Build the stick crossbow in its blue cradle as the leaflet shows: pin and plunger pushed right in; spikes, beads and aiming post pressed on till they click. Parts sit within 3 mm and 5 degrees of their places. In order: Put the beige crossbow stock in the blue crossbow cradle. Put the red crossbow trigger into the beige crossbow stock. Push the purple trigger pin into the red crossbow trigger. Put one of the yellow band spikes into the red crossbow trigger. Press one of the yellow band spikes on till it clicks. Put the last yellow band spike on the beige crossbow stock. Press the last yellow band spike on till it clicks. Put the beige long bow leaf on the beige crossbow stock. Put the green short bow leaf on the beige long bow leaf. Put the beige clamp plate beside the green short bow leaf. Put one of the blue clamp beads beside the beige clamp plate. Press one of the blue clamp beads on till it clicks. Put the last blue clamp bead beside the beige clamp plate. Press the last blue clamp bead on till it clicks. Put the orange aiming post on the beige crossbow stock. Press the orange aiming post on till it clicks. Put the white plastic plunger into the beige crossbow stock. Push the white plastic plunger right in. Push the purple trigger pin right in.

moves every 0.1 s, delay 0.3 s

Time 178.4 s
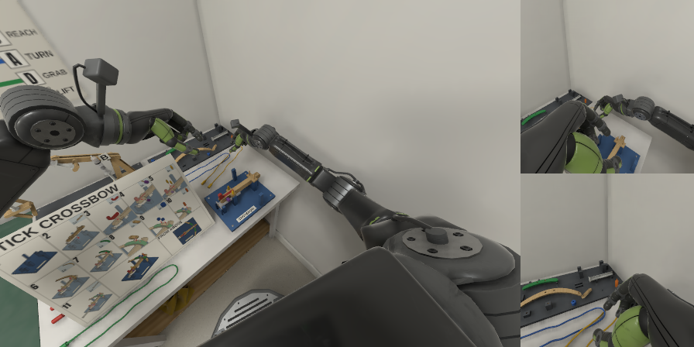C548 R471620395438578506497490599018t515524624i515569626m506544574r490540566l479539559e559600319 L462563331567574506508501400019t515477624i515429626m506457574r490460566l479461560e383564256 E476549

B528487570
L500499498500500501500 B527488567
B524489561
B520490551
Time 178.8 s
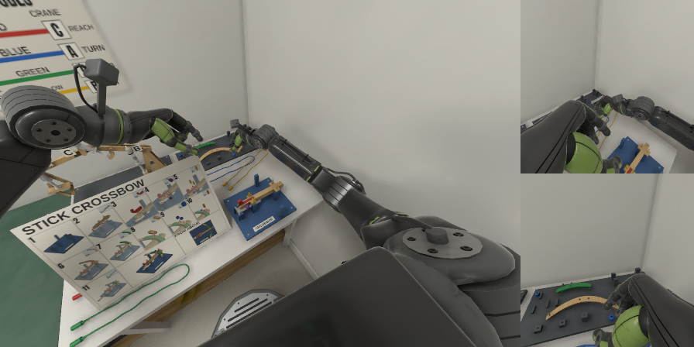C548 R471620394438578506497490599018t515524624i515569626m506544574r490540566l479539559e558600318 L462563331567574506508500400019t515477624i515429626m506457574r490460566l479461560e383564255 E476549

B515493538
L500498496 B509496523
hold
hold
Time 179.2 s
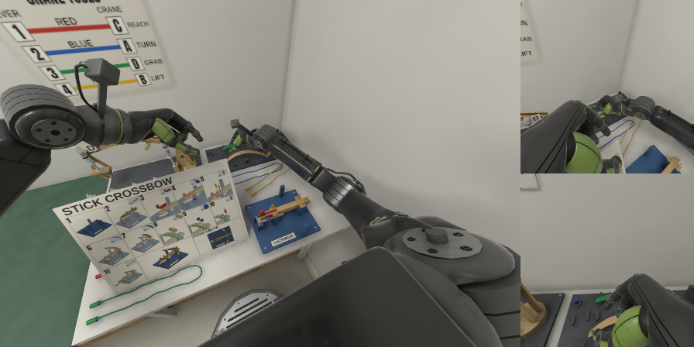C548 R471620393438578506497490599018t515524624i515569626m506544574r490540566l479539559e559600317 L462563331566574505508500400019t515477624i515429626m506457574r490460566l479461560e383563254 E476549

hold
hold
hold
L500500501
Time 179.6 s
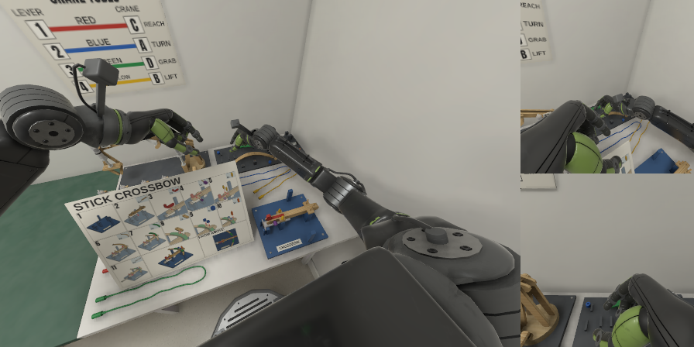C548 R471620393438578506497490599018t515524624i515569626m506544574r490540566l479539559e559600317 L462563330566575506508500400019t515477624i515429626m506457574r490460566l479461560e383563254 E476549

hold
hold
hold
hold
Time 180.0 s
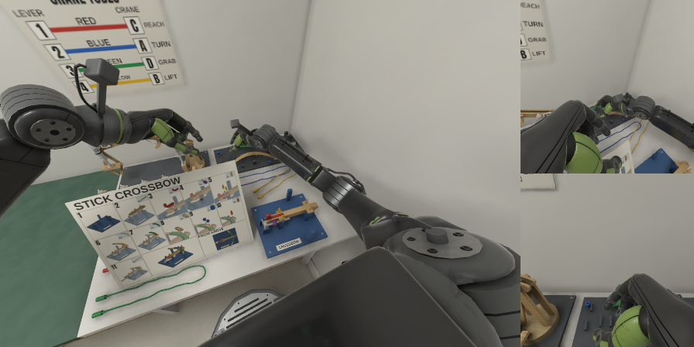C548 R471620394438578506497490599018t515524624i515569626m506544574r490540566l479539559e559600318 L462563331566575506508500400019t515477624i515429626m506457574r490460566l479461560e383563255 E476549

R501500507
R503502517
R508505529501501500500
R514508538502501500500
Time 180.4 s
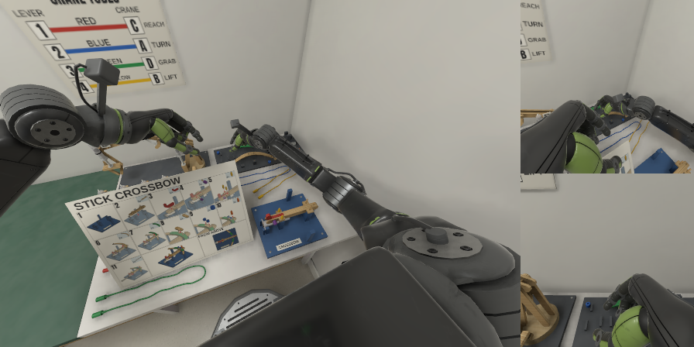C548 R471620394438578506497490599018t515524624i515569626m506544574r490540566l479539559e559600318 L462563331566575506508500400019t515477624i515429626m506457574r490460566l479461560e383563255 E476549

R522512540
R528516538502501501500
R534520533
R538522527502502500500
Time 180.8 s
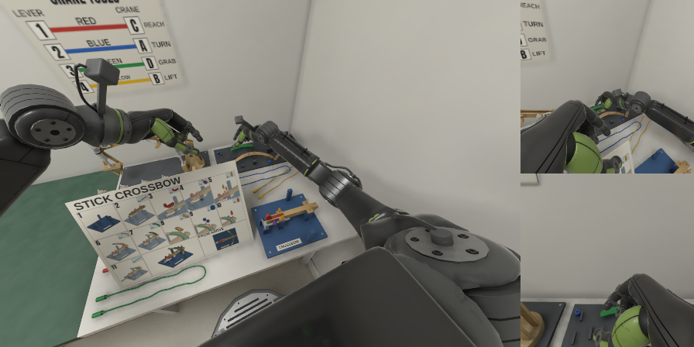C548 R474623406438578507497489599018t515524624i515569626m506544574r490540566l479539559e555596321 L462563331566575506508500400019t515477624i515429626m506457574r490460566l479461560e383563255 E476549

R542523518502502500500
R543524507502501500500
R540522492502501500500
R533517481
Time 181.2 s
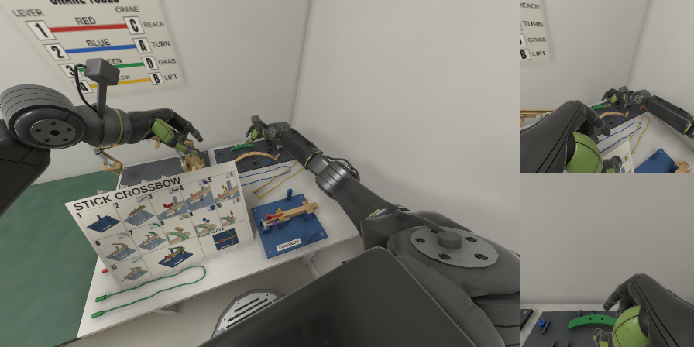C548 R488631421437577509499487599018t515524624i515569626m506544574r490540566l479539559e553591324 L462563331566575506508500400019t515477624i515429626m506457574r490460566l479461560e383563255 E476549

R522510478501501500500
R511504481
R503501488
hold
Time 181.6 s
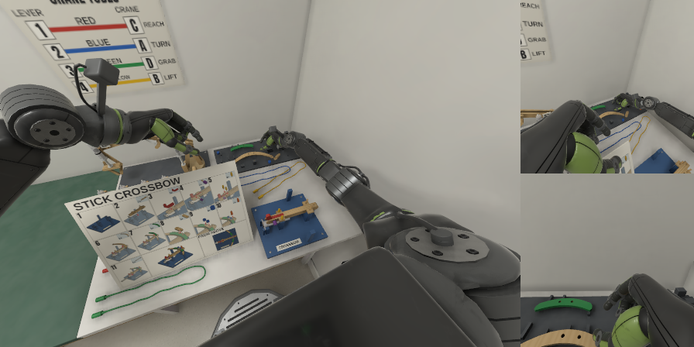C548 R505641419437577512500485599018t515524624i515569626m506544574r490540566l479539559e562596320 L462563331566575506508500400019t515477624i515429626m506457574r490460566l479461560e383563255 E476549

hold
hold
R500498498
hold
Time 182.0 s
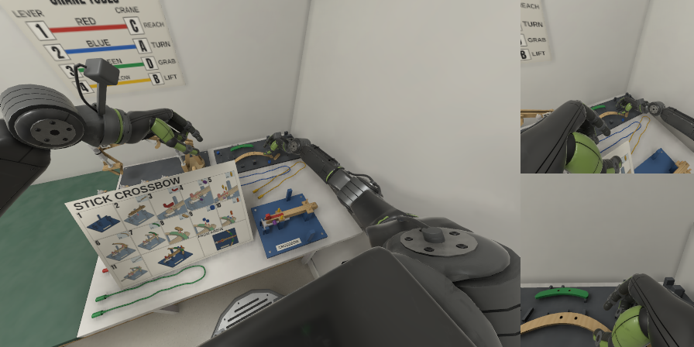C548 R508643415438577513501484599018t515524624i515569626m506544574r490540566l479539559e568599316 L462563331566575506508500400019t515477624i515429626m506457574r490460566l479461560e383563255 E476549

hold
L499499498
hold
hold
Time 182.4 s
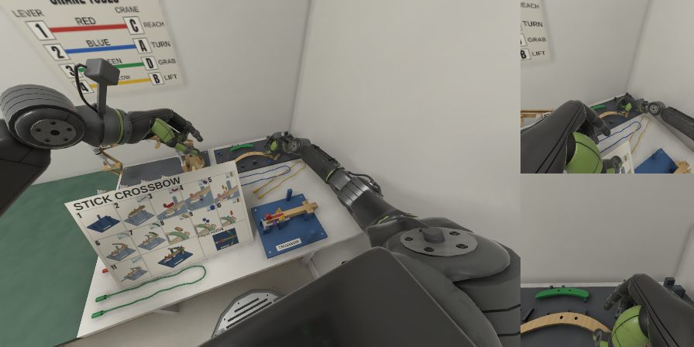C548 R508643415437577512501485599018t515524624i515569626m506544574r490540566l479539559e568599316 L462563331566575506508500400019t515477624i515429626m506457574r490460566l479461560e383563255 E476549

hold
R496501499t500501500i499499500
R493503500499500500500
R490506500498500500500
R489507500497500500500
R489506500
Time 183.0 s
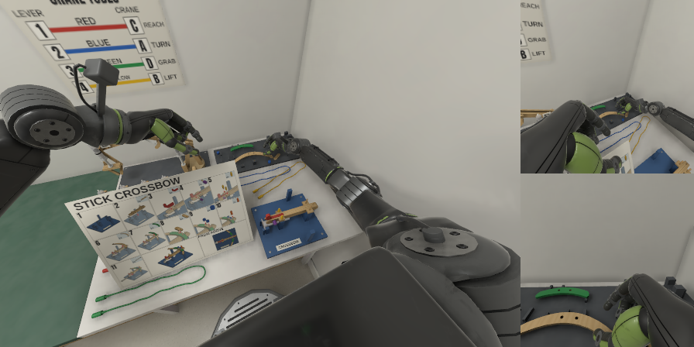C548 R507644415437577512500485599017t515524624i515569626m506544574r490540566l479539559e568599316 L461563331566575506508500400019t515477624i515429626m506457574r490460566l479461560e383564255 E476549

R491504500
R493503499
R494503498
R494503499
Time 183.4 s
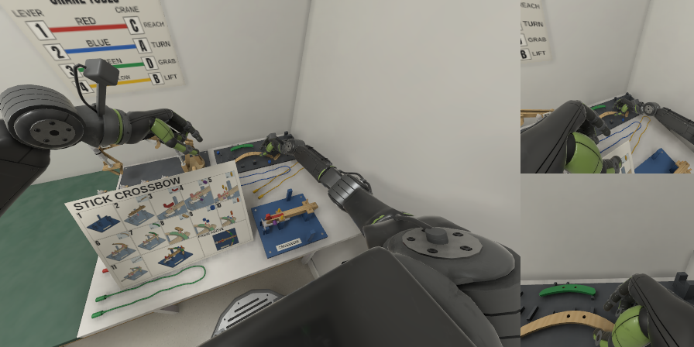C548 R502647416437577509500488599017t515525624i515569626m506544574r490540566l479539559e562599318 L462563331566575506508500400019t515477624i515429626m506457574r490460566l479461560e383563255 E476549

R494503499
R494502499
R496501499
hold
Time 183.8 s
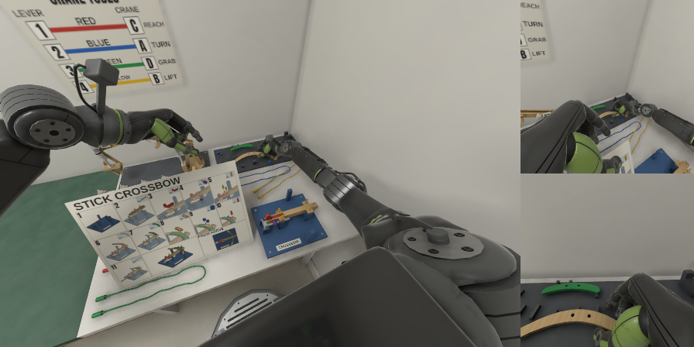C548 R500649416437577509500488599017t515525624i515569626m506544574r490540566l479539559e559599318 L462563331566575506508500400019t515477624i515429626m506457574r490460566l479461560e383563255 E476549

hold
hold
R499500498t500504500i501494500
hold
Rt499504500i500493500
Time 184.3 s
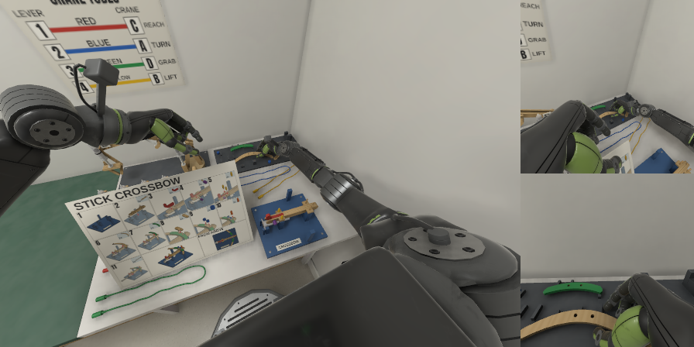C548 R498650416437577510501488599016t516525624i515569626m506544574r490540566l479539559e557599319 L461563331566575506508500400019t515477624i515429626m506457574r490460566l479461560e383563255 E476549

R500500498t499504500i500494500
Rt499504500i501494500
Rt499501500i501497499
Rt499504498i501493497m500500499r500500499l500500499
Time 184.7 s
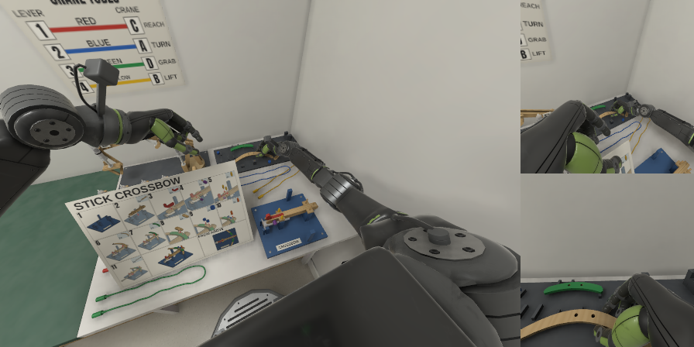C548 R498650416437577509501488599009t516529624i515562626m506544574r490540566l479539559e557599319 L461563331566575506508500400019t515477624i515429626m506457574r490460566l479461560e383564255 E476549

Rt499509497i501489496m500500497r500500497l500500497
Rt500511497i502488496l501500497
Rm500500497r500500497l501501497
Rt500511497m500500497r500500497l501501498
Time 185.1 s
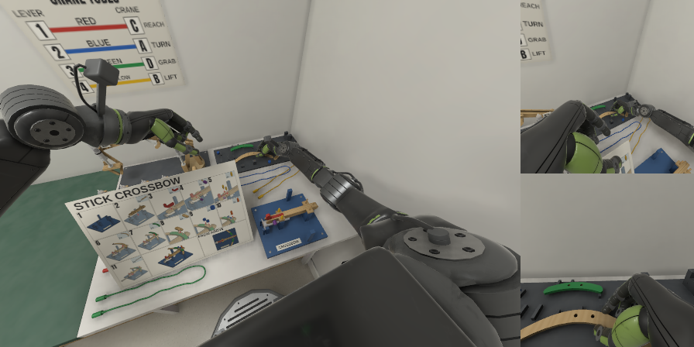C548 R498650416437577510501488599008t517530624i516560625m506544574r490540566l479539559e557599319 L461563331566575506508500400019t515477624i515429626m506457574r490460566l479461560e383564255 E476549

Rm500500497l501501498
Rm500500497r500500497l500500498
R499496498
R499492498m500500497r500501497l500500498
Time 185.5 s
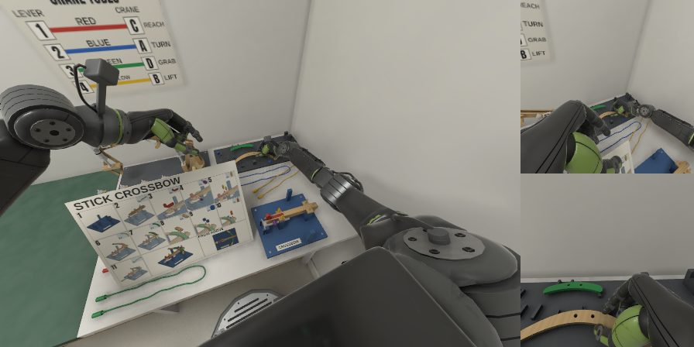C548 R498650416437577510501488599007t517530624i516560625m507544570r490540562l479540555e557599319 L462563331566575506508500400019t515477624i515429626m506457574r490460566l479461560e383564255 E476549

R500482497500501500500t500509498i501490497m500500497r500501497l500501498
R501472496499503500500t500505499i500494498m500500497e517495501
R501464493498508500500t501504499i500495499r500502499l500501500e519497498
R500459489498512501500t501507498i501493498m499500500r500501500
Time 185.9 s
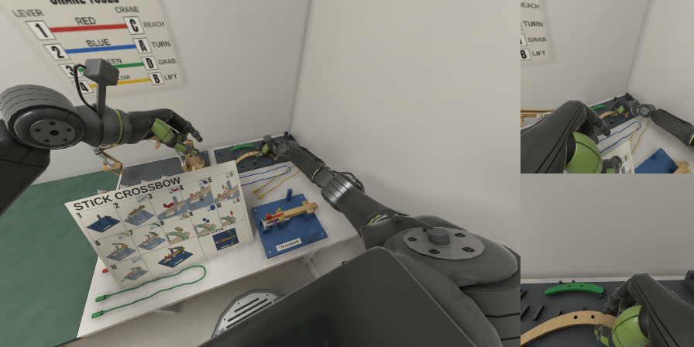C548 R498648416437577509501488599007t516531624i516560625m507544566r490541559l479540553e558599319 L462563331566575506508500400019t515477624i515429626m506457574r490460566l479461560e383563255 E476549

R501455485497516501500t501508498i501492498
R502452483497518501500t501509498i501491497m500500499r500501499
R503451482497519500500t501510498i501490497l500500499
R503453480497519500500t502511497i502489496
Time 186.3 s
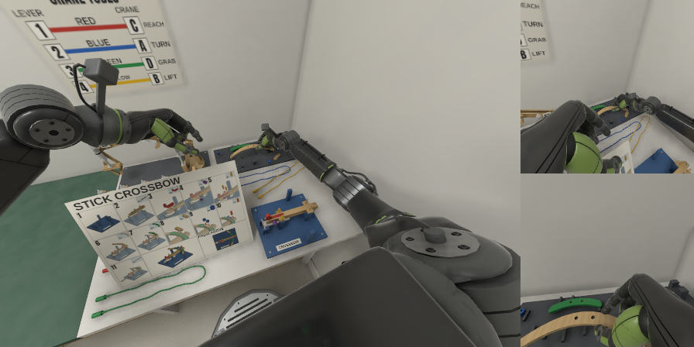C548 R498633413439578516514491599007t516530624i516560626m506544565r490542557l478541552e566599317 L462563331566575506508500400019t515477624i515429626m506457574r490460566l479461560e383563255 E476549

R502457478497519501500
R502463477497518501500m500501499l500501499e490497505
R501475480497513500500t501511497
R501487486498508500500
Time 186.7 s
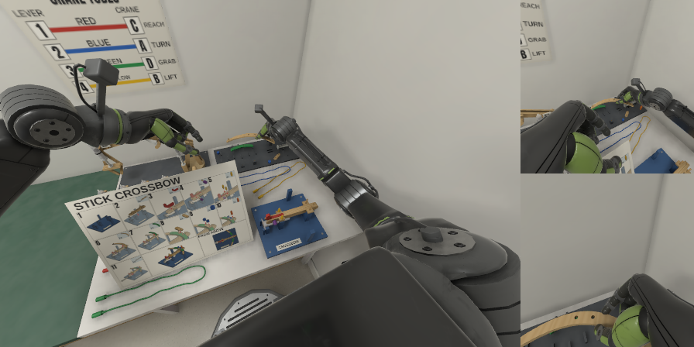C548 R500613406445578530542495591007t516530624i516560625m507544564r490543557l478541551e567601315 L461563331566575506508500400019t515477624i515429626m506457574r490460566l479461560e383563255 E476549

R500496492498504500500
R499498497t500509497i501491497
Rt500506499i501495499
Rt500505499i500496499m500499502r500499501l501499501
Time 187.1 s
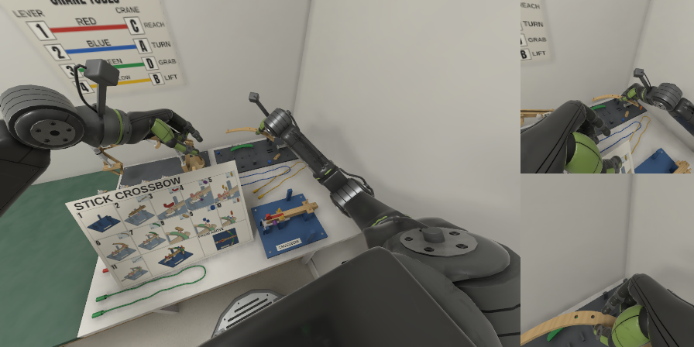C548 R501604399451579537557497582007t517530624i516560625m507545563r490543556l478542551e564601316 L462563331566575506508500400019t515477624i515429626m506457574r490460566l479461560e383564255 E476549

Rm500499503r500499502l501499502
Rl501499502 B499504493
Rm500500502 B497511480
B494519464
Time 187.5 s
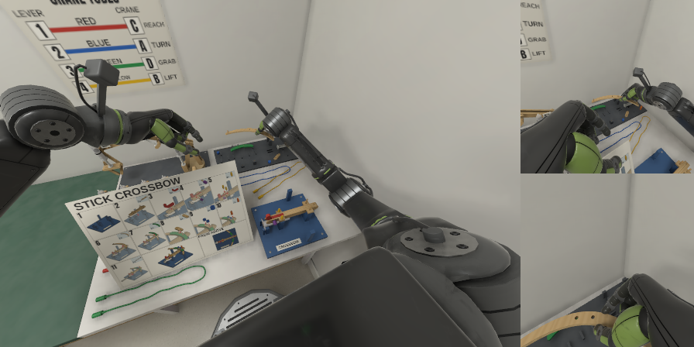C548 R501604399451579536558498582008t516530624i515560626m507545564r490542557l478542551e563601316 L462563331566575506508500400019t515477624i515429626m506457574r490460566l479461560e383564255 E476549

B492526451
B491531441
B490535434
B490538429
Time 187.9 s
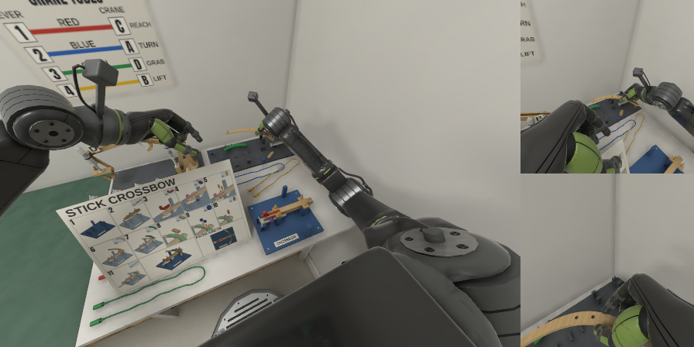C548 R501604398451579536557498582008t516530624i515561626m507544566r490542558l479541553e562601317 L461563330566575505508500400019t515477624i515429626m506457574r490460566l479461560e383563252 E476549

B490538428
B490536432
B491533439
B492527449
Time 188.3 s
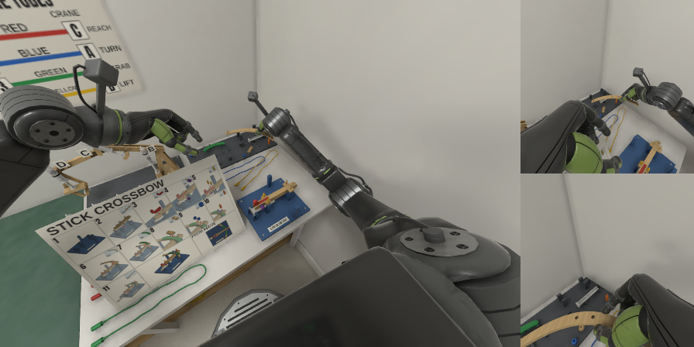C548 R501604399451579536557498582008t516530624i515561626m507544566r490542558l479541553e562601320 L461563331566575506508500400019t515477624i515429626m506457574r490460566l479461560e383564253 E476549

B494520461
R502500500 L502499500 B496512476
hold
hold
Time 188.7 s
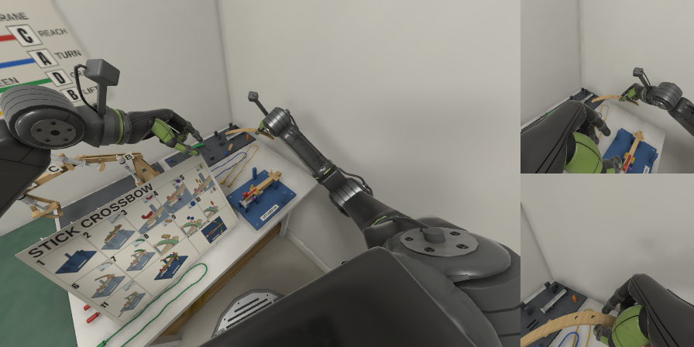C548 R501604399451579536557498582008t516530624i515561626m507544566r490542558l479541553e563601319 L462563331567574506508500400019t515477624i515429626m506457574r490460566l479461560e384564255 E476549

hold
hold
hold
hold
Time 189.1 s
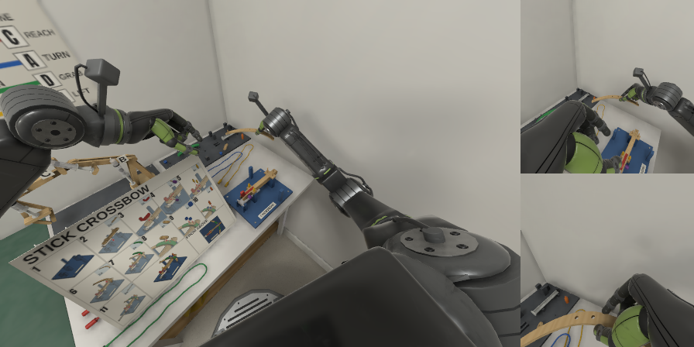C548 R501604399451579536557498582008t516530624i515561626m507544566r490542558l479541553e563601316 L462563331566575506508500400019t515477624i515429626m506457574r490460566l479461560e383564255 E476549

hold
hold
hold
hold
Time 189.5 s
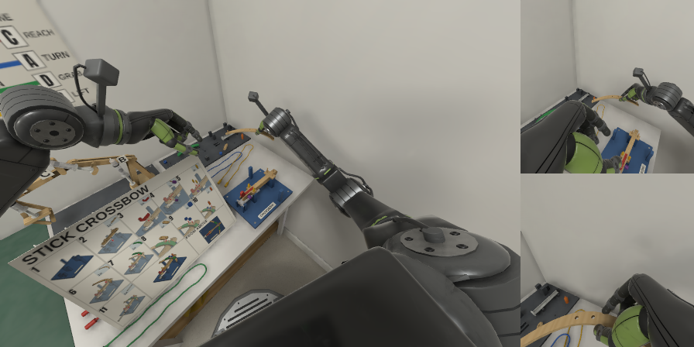C548 R501604399451579536557498582008t516530624i515561626m507544566r490542558l479541553e563601316 L462563331566575506508500400019t515477624i515429626m506457574r490460566l479461560e383564255 E476549

R503501491500502500500
R507505482501505501500
R512511469502509502500
R516515458502512502500i501494499r500500501l500500501
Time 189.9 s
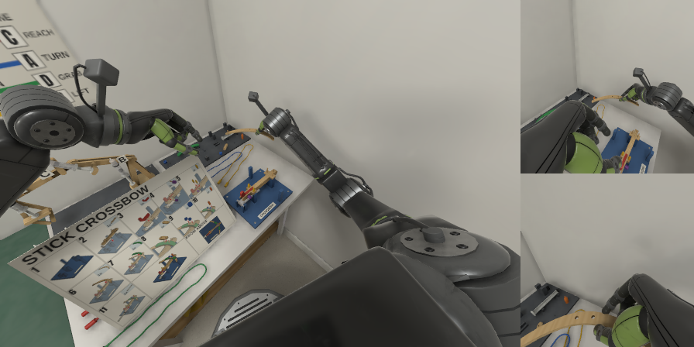C548 R501604398451579536558498582008t516530624i515561626m507544566r490542558l479541553e563601316 L462563331566575506508500400019t515477624i515429626m506457574r490460566l479461560e383564255 E476549

R518518453501514502500e513520473
R519519452501515502500t501507498i501493498e512519472
R518520452502515502500t501508498i501492497m500500499r500500499l500500499e510519471
R517520454502514501500t501509498i501491497m500500498r499500498e508517470
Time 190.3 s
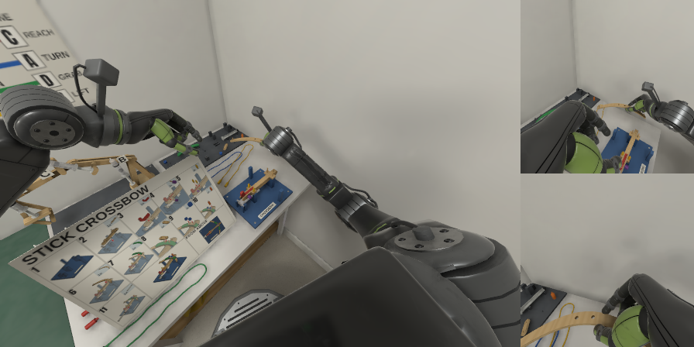C548 R507610384455577545569498572008t516530624i515561626m507544566r490542559l478541553e567607309 L462563331566575506508500400019t515477624i515429626m506457574r490460566l479461560e383564255 E476549

R514520463501512501500t501510497i502490497m500500497r499501497l500501498e506513474
R509520475500508501500t501511497i502489497
R504516487500504500500
R501510495t501507498i501492498
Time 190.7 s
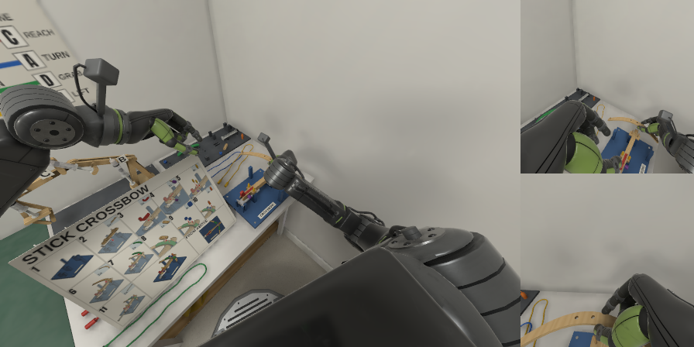C548 R515618365464575556583498556007t517530624i516560626m507545565r490542558l478541553e573615296 L461563331566575506508500400019t515477624i515429626m506457574r490460566l479461560e383564255 E476549

R501505499t500504499i500495499m500500501
R501501499i500495498m500500502r500499501l501499501
Rr500499502l501499502
Rm500500502
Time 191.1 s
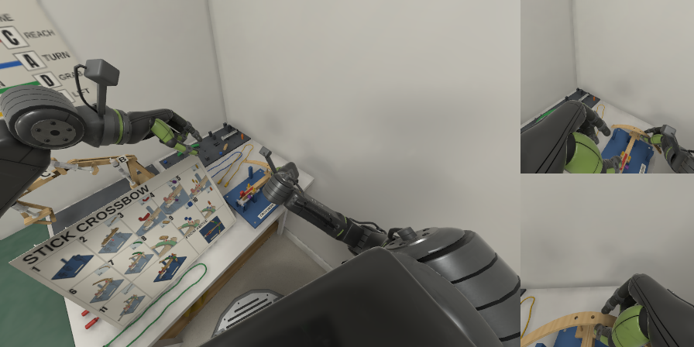C548 R517624361467575558586498552007t517530624i516560626m507544563r489543556l478542551e574618290 L461563331566575506508500400019t515477624i515429626m506457574r490460566l479461560e383564255 E476549

R500499499501500500500
R499501499504500501500
R499503498508501501500
R499503497511501502500
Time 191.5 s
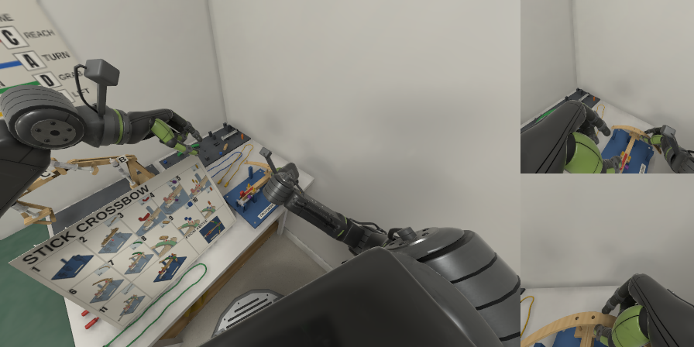C548 R517625361467575558586498552007t517530624i515560625m507544566r490542558l478541553e574618289 L461563331566575506508500400019t515477624i515429626m506457574r490460566l479461560e383564255 E476549

R498503497510500502500
R499502498506500501500
hold
R500499499501500500500
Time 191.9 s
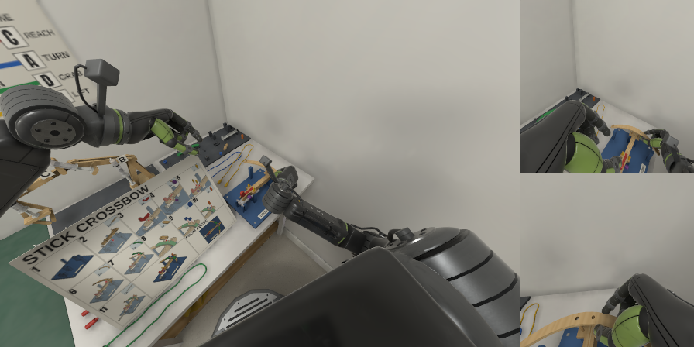C548 R516626360466566567586493551007t517530624i515560625m507544566r490542559l478541553e576619286 L461563331566575506508500400019t515477624i515429626m506457574r490460566l479461560e383564255 E476549

hold
hold
R501499500496500501500
R501500501493499502500
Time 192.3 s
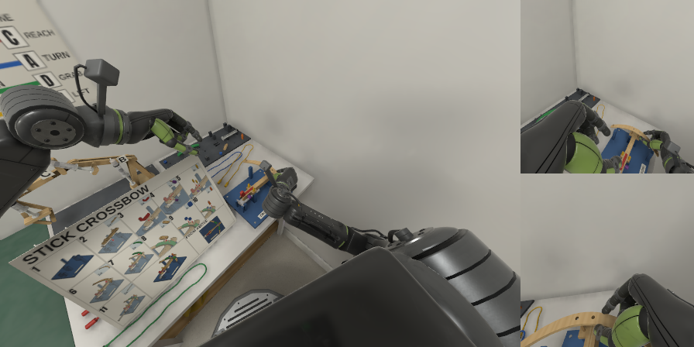C548 R516626360466564569586492550007t517530624i515560625m507544566r490542559l478541553e577620284 L461563331566575506508500400019t515477624i515429626m506457574r490460566l479461560e383564255 E476549

R501500500495499501500
R501501500
R500501499
R500501499
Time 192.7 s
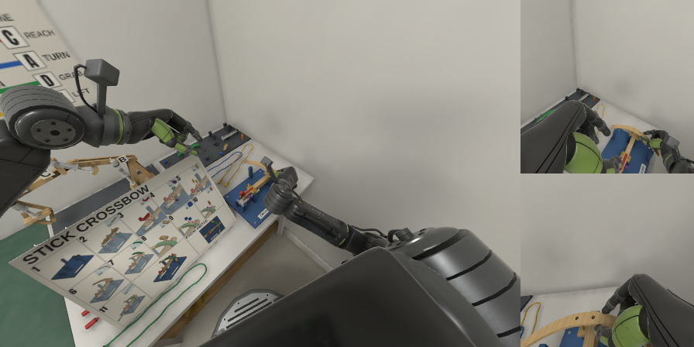C548 R516627361464567565586496551007t517530624i515560625m507544566r490542559l478541553e576619285 L461563331566575506508500400019t515477624i515429626m506457574r490460566l479461560e383564255 E476549

hold
R500500499
hold
hold
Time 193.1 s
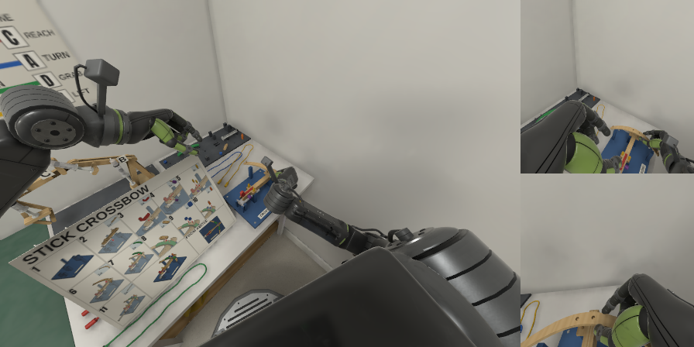C548 R516628361464568564586496551007t517530624i515560625m507544566r490542559l478541553e577619285 L461563331566575506508500400019t515477624i515429626m506457574r490460566l479461560e383564255 E476549

R500502499e502499502
R500505499
R501507499
R501507498
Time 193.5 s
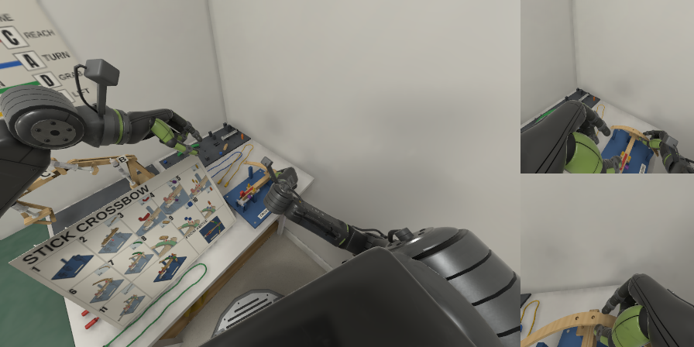C548 R516628361464568564586496551007t517530624i515560625m507544566r490542559l478541553e576619285 L461563331566575506508500400019t515477624i515429626m506457574r490460566l479461560e383564255 E476549

R500507499
R500507499
R500505499
R500503499
